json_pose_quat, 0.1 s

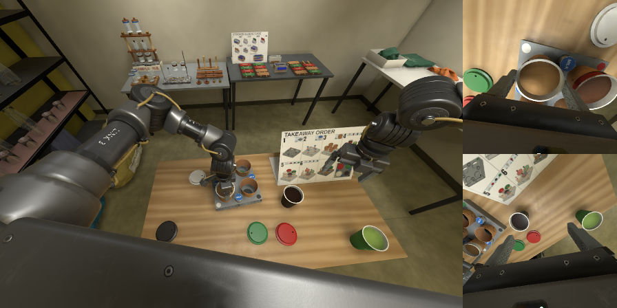R 451 -330 311, 0 0 -100, -21 -98 0, 106. L 420 87 115, 0 0 -100, 93 36 0, 89. Base. Camera 124 11 778, 60 9 -80, 15 -99 0
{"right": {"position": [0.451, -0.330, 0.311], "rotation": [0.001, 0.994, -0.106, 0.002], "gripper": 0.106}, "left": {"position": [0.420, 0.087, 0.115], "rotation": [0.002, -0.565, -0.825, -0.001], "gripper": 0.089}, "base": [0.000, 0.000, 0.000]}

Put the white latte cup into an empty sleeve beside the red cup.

{"right": {"position": [0.450, -0.330, 0.311]}, "left": {"position": [0.420, 0.087, 0.113], "rotation": [0.001, -0.565, -0.825, -0.002], "gripper": 0.081}}
